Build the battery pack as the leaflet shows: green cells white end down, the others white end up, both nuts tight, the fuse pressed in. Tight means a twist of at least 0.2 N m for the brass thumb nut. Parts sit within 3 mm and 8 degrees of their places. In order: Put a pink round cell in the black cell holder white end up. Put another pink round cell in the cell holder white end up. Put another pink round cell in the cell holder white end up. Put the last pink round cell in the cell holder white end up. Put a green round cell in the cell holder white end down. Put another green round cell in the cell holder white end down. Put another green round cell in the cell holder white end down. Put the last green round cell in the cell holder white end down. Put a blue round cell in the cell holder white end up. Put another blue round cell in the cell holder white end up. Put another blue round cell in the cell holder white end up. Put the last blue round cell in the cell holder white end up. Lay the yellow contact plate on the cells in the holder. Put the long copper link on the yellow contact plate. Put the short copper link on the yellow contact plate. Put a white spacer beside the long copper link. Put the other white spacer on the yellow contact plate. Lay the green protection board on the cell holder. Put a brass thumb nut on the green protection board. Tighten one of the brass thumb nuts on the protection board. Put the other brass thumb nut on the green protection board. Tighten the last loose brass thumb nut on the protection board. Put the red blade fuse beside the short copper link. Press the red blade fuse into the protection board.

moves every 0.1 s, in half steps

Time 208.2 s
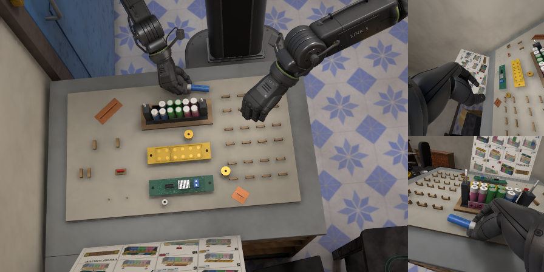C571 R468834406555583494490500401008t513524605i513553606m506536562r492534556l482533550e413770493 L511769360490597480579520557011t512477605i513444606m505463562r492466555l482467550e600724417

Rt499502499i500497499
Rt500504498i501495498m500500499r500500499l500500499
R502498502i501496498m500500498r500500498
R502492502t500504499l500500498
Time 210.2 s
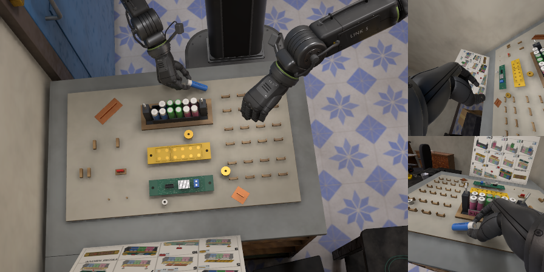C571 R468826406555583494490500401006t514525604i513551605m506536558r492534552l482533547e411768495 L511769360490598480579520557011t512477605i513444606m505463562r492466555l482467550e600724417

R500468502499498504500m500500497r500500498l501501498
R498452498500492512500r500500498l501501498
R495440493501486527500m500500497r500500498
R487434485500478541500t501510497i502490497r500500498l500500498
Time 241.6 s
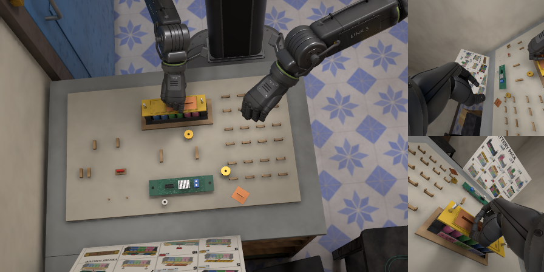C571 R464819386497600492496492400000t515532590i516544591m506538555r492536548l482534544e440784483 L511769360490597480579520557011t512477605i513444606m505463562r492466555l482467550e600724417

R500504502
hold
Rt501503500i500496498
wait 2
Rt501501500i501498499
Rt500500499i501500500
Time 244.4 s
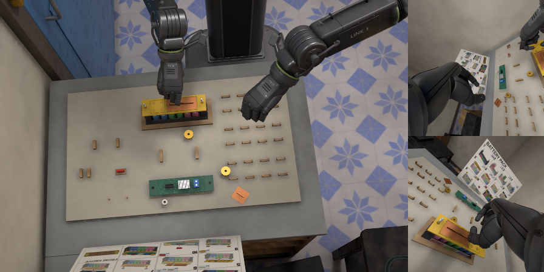C571 R464802386497600492496492400006t515526591i515553591m505536562r492534555l482533550e440784479 L511769360490597480579520557011t512477605i513444606m505463562r492466555l482467550e600724417

R491490502498498500500
R479482502496494499500
R465468501492488498500
R453458501488482498500
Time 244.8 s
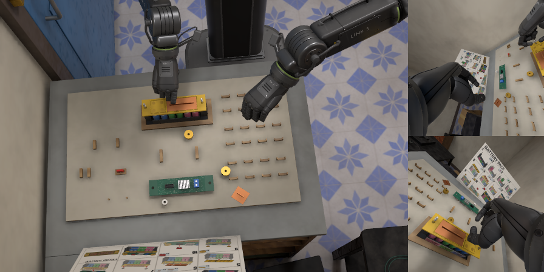C571 R461798386498599489500489401006t515526591i515553591m505536562r492534555l482533550e436783479 L511769360490597480579520557011t512477605i513444606m505463562r492466555l482467550e600724417

R439448500484474497500
R431442501480470496500
R431442501481470494500
R436450502485474495500
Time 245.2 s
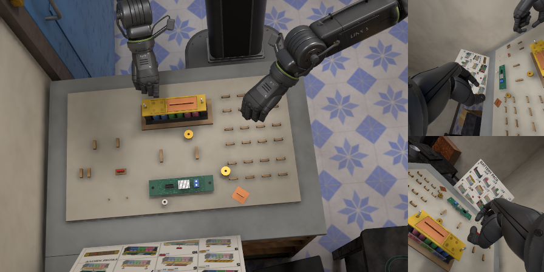C571 R450789385503598480516479403006t515526591i515553591m505536562r492534555l482533550e422778482 L511769360490597480579520557011t512477605i513444606m505463562r492466555l482467550e600724417

R453468503489482496500
R469486502
R484498501
hold
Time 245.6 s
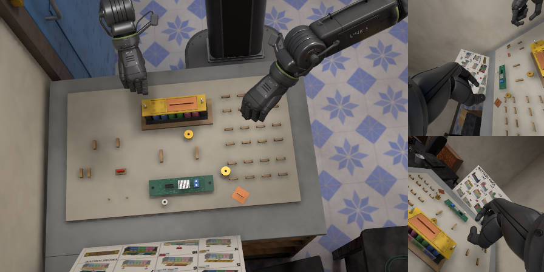C571 R445787385505597476521476405006t515526591i515553591m505536562r492534555l482533550e414773485 L511769360490598480579520557011t512477605i513444606m505463562r492466555l482467550e600724417

hold
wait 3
R503500505
hold
hold
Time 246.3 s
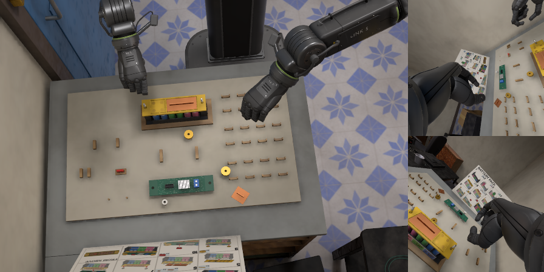C571 R444787385505597476521476405006t515526591i515553591m505536562r492534555l482533550e414773485 L511769360490598480579520557011t512477605i513444606m505463562r492466555l482467550e600724417

hold
hold
R492486500
R482470501
R464446499
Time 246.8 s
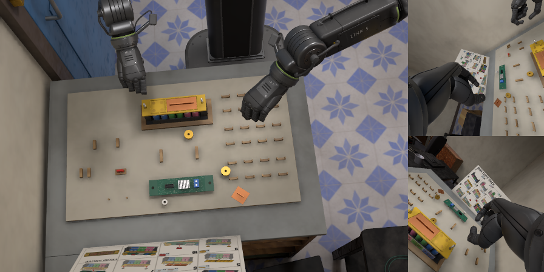C571 R444786385505597476521476405006t515526591i515553591m505536562r492534555l482533550e413773485 L511769360490598480579520557011t512477605i513444606m505463562r492466555l482467550e600724417

R449428498
R439418498
R439420498500498500500
R451442499
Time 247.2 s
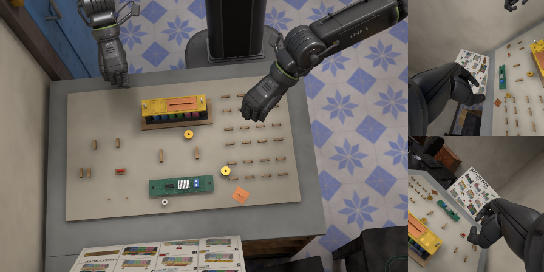C571 R434773384506597476521476405006t515526591i515553591m505536562r492534555l482533550e405767482 L511769360490598480579520557011t512477605i513444606m505463562r492466555l482467550e600724417

R465468499
R482488501
R492496500
R498498502
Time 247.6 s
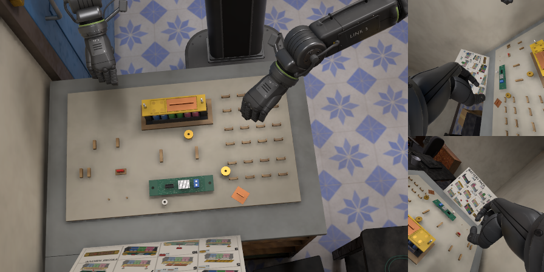C571 R430770384506597476522476405006t515526591i515553591m505536562r492534555l482533550e402765481 L511769360490598480579520557011t512477605i513444606m505463562r492466555l482467550e600724417

hold
hold
B500501500
B500510500
B499524500
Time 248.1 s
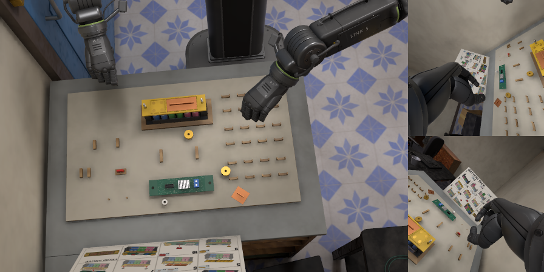C571 R430770384506597476521476405006t515526591i515553591m505536562r492534555l482533550e404765481 L511769360490598480579519557011t512477605i513444606m505463562r492466555l482467550e601724417

B499536500
B499539500
B499533500
B500519500
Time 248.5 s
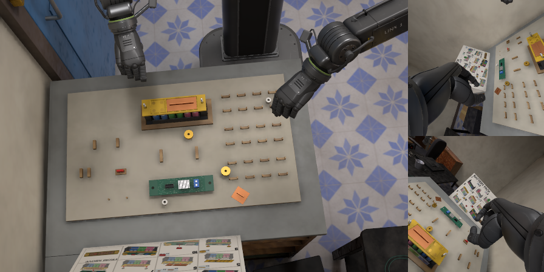C571 R449769386505597476522476405006t515526591i515553591m505536562r492534555l482533550e419765482 L530769362489597480579521558011t512477605i513444606m505463562r492466555l482467550e617724419

hold
hold
hold
hold
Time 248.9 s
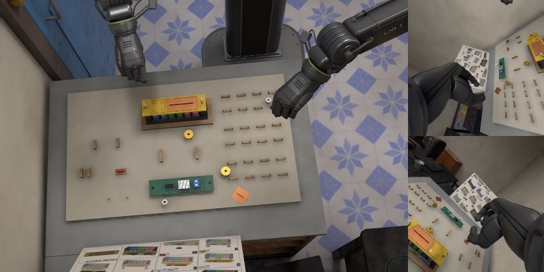C571 R446770385506597477521476405006t515526591i515553591m505536562r492534555l482533550e421764483 L527769361490598480580519557011t512477605i513444606m505463562r492466555l482467550e618724419

hold
hold
hold
hold
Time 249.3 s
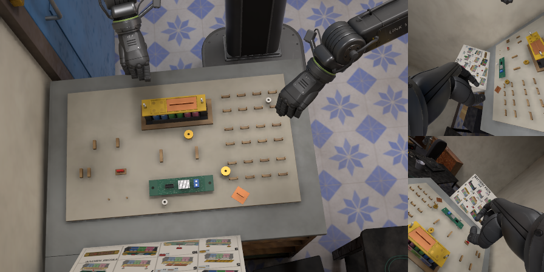C571 R449769386505597476522476405006t515526591i515553591m505536562r492534555l482533550e421765483 L530769362490597480579520558011t512477605i513444606m505463562r492466555l482467550e618724419

hold
hold
hold
hold
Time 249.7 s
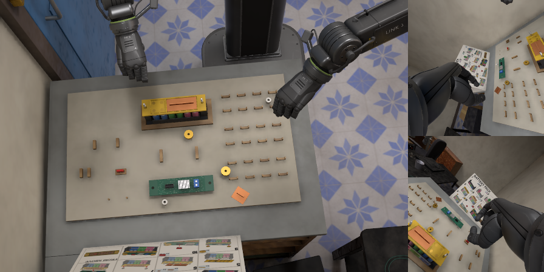C571 R447770385506597476522476405006t515526591i515553591m505536562r492534555l482533550e421765483 L529769362490598480579520557011t512477605i513444606m505463562r492466555l482467550e618724419

L504500503
R502508502e500510498 L502508502e498510500
R500522502e500524498 L500522502e498524500
R500540502e500540498 L500540502e498540500
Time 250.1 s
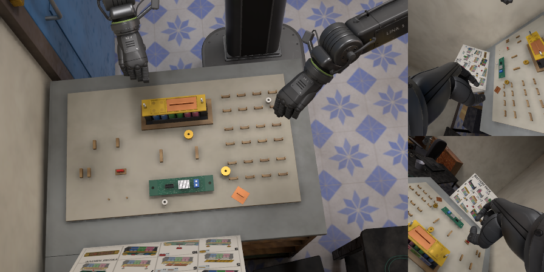C571 R448771386506597476522476405006t515526591i515553591m505536562r492534555l482533550e421766483 L529771362490598480579520557011t512477605i513444606m505463562r492466555l482467550e618725419

R502556502e502550500 L502556502e498552500
R502562502e504556503 L502562502e498558500
R502560502e502556500 L504560503e498558500
R502558502e500556500 L502556502e500558500
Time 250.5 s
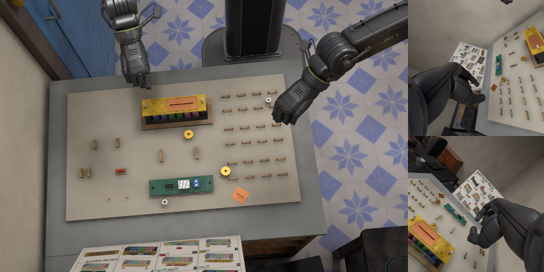C571 R448781385506597476522476405006t515526591i515553591m505536562r492534555l482533550e421775483 L529781362490598480579520557011t512477605i513444606m505463562r492466555l482467550e618734419

R502554502e498556498 L502554502e500556500
R502552502e498556498 L502552502e500556500
R502552502e500556498 L502554502e500556500
R502552502e500554498 L502552502e500554500
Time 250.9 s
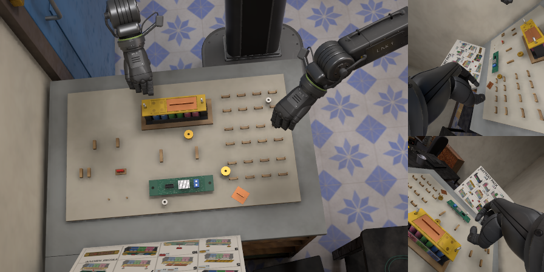C571 R448790385506597476522476405006t515526591i515553591m505536562r492534555l482533550e421784483 L529790362490598480579520557011t512477605i513444606m505463562r492466555l482467550e618744419

R502550502e498552498 L502550502e500552500
R501542504e495550493 L501540504e500546498
R501526504e495538493 L501526504e500534498
hold
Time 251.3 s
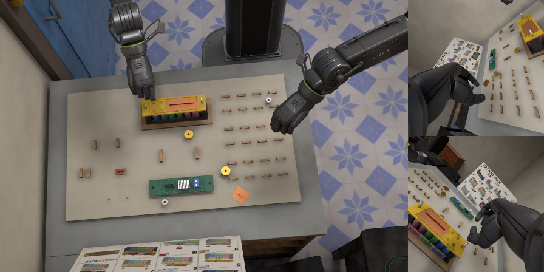C571 R448798386506597476522476405006t515526591i515553591m505536562r492534555l482533550e421792483 L529797362490598480579520557011t512477605i513444606m505463562r492466555l482467550e618752419

hold
hold
hold
R512504492500502500500 L501502516500504500500
R523510478502506500500e494496470 L500504533500508500500
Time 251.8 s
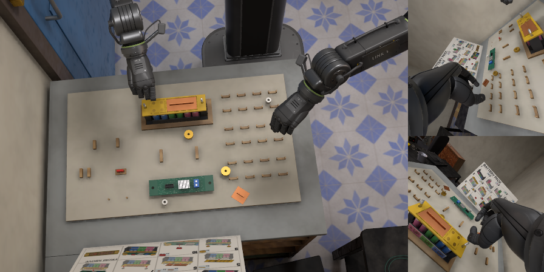C571 R448798386506597476522476405006t515526591i515553591m505536562r492534555l482533550e421793482 L529798362490597480579520557011t512477605i513444606m505463562r492466555l482467550e618752419

R540516461502512500500e492494447 L500506555500518498500
R555524447504518501500e504504425 L498508575503526496500
R570530432506524501500e513508401 L496510593503538494500
R581534420508532502500e525506379 L496512605503544494500
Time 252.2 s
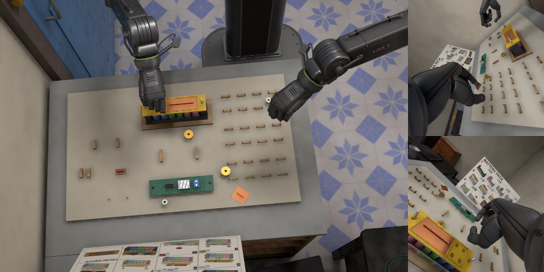C571 R456802377503598479513479403006t515526591i515553591m505536562r492534555l482533550e421793471 L529799373489598482587518546011t512477605i513444606m505463562r492466555l482467550e622752421

R586536413510538502500e540504367 L496516605503544496500
R588536411510542500500e555502364 L496520595503538496500
R590532415508540500500e524454354 L499522571503528496500
R584530423508538500500e494394340 L499522547502518498500
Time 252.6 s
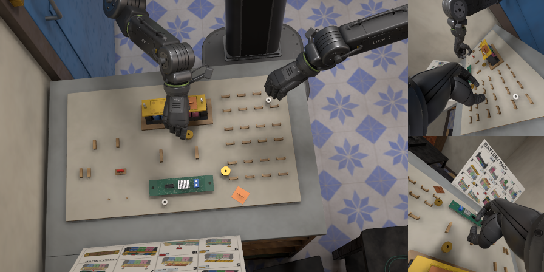C571 R470809363499599485491485401006t515526591i515553591m505536562r492534555l482533550e428793449 L528802388488598485595515526011t512477605i513444606m505463562r492466555l482467550e625751423

R573532427508540500500e488350331 L499518526
R561536426511544498500e520342335
R558536420511548498500e563366351
R564532412509548498500e602402373 L501500504
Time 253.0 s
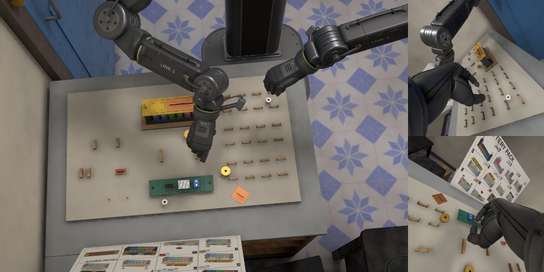C571 R483815350498600492469492405006t515526591i515553591m505536562r492534555l482533550e430770422 L528804391488598486596515523011t512477605i513444606m505463562r492466555l482467550e625752424

R572532410509546498500e633436393 L501500504
R581534410509542496500e653458413
R582536414507536495500e664466432
R574534423505530495500e664476452
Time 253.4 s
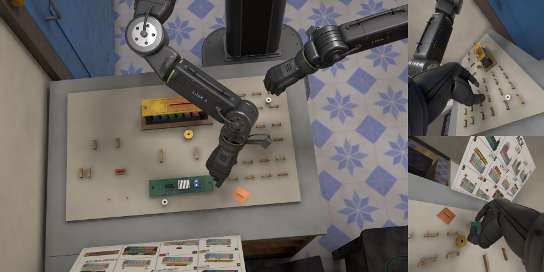C571 R495822335498600499446498416006t515526591i515553591m505536562r492534555l482533550e453761406 L528805391488598487596515523011t512477605i513444606m505463562r492466555l482467550e625752424

R560532440501522496500e644492473
R542530461500514498500
R526526481498508498500
hold
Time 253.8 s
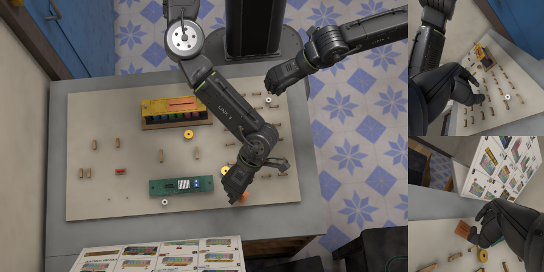C571 R503827327500600500438500422006t515526591i515553591m505536562r492534555l482533550e472760403 L528805391488598487596515523011t512477605i513444606m505463562r492466555l482467550e625752424

hold
R502502502500500500500
hold
hold
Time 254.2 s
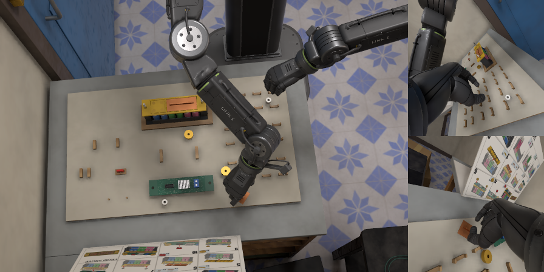C571 R504829326500600500437500422006t515526591i515553591m505536562r492534555l482533550e475761403 L528804391488598487596515523011t512477605i513444606m505463562r492466555l482467550e625752424

hold
hold
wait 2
R495498503
hold
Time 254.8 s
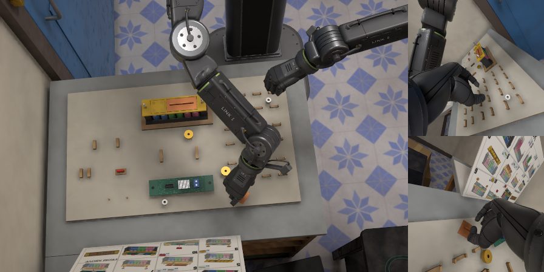C571 R504829326500600500437500422006t515526591i515553591m505536562r492534555l482533550e475761403 L528805391488598487596515523011t512477605i513444606m505463562r492466555l482467550e625752424

hold
hold
hold
R495510505
R493522507
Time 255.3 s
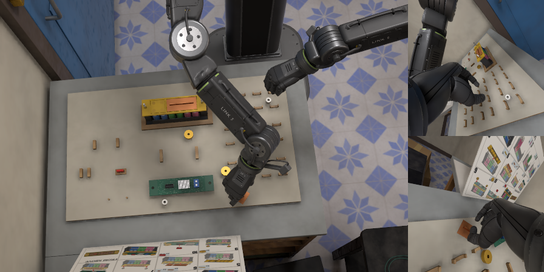C571 R504829326500600500437500422006t515526591i515553591m505536562r492534555l482533550e474761403 L528805391488598487596515523011t512477605i513444606m505463562r492466555l482467550e625752424

R493534507502502498500
R495540507
R497536506
R499528506
